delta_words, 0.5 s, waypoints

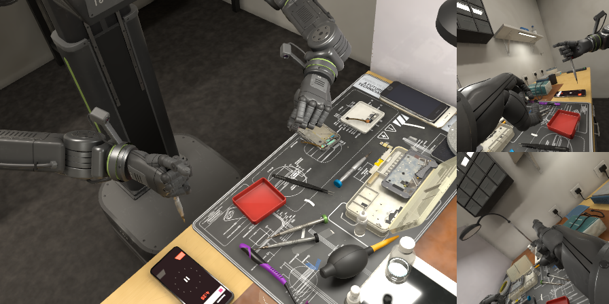R -103 540 464, 94 4 34, 34 1 -94, 0, tips 46 84 65, 19 39 47, 4 38 45, -11 35 39, -24 37 53. L 47 635 597, -49 71 -50, -4 56 83, 5, tips 15 -27 90, 15 -53 91, 5 -37 63, -9 -34 55, -18 -33 50. Base. Camera 763, -8 75 66, 99 11 0

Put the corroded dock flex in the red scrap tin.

R right 0 tipaway 0t500500500i501502500m500502500r500501499l500501500 L right 52 down 58 away 65 tipaway 24 cw 24 tipright 37i500500500m500500499r500500500l500500500 B500500500
